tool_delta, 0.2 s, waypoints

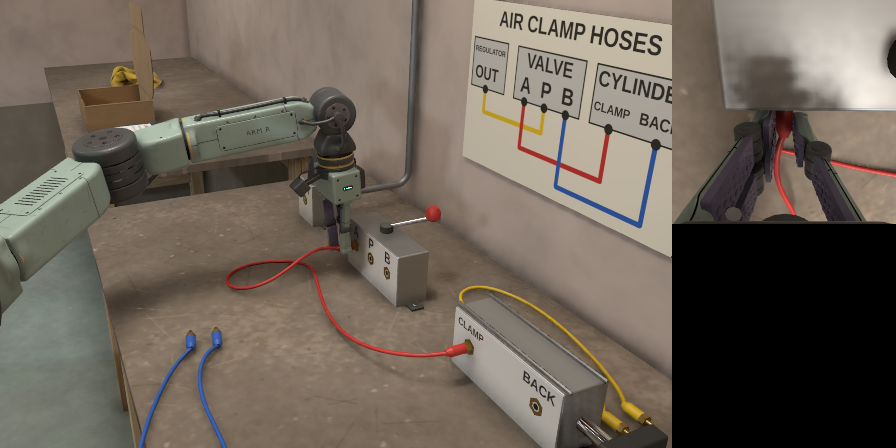R 11 516 1093, 7 100 3, 42 0 -91, 14. Base. Camera 579, 0 40 92, 100 0 0

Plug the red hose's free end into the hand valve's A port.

R500500499500500500486
